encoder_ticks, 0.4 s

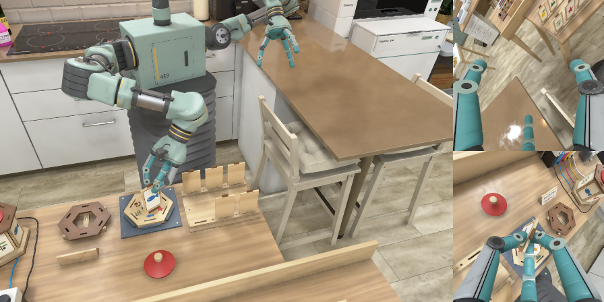R joints 108 26 -115 95 -145 128 7, 550 -272 161, 14 -60 -78, -98 -21 -1, 0, tips 0 -10 147, 5 4 146, -5 4 146. L joints 23 101 18 143 -101 82 -88, 356 309 337, 66 -23 -71, -49 -85 -18, 142, tips 0 82 147, 71 -41 147, -71 -41 147. Torso joints 368. Camera 1199 -444 808, -66 41 -63, 52 86 2
3277,2349,738,3132,401,3507,2123,0,0,-10,147,5,4,146,-5,4,146,2312,3198,2254,3673,898,2982,1042,142,0,82,147,71,-41,147,-71,-41,147,368

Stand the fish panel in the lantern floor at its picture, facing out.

3224,2300,707,2951,476,3562,2240,25,0,14,132,-22,-13,123,20,-12,123,2311,3201,2256,3671,901,2981,1041,142,0,82,147,71,-41,147,-71,-41,147,367
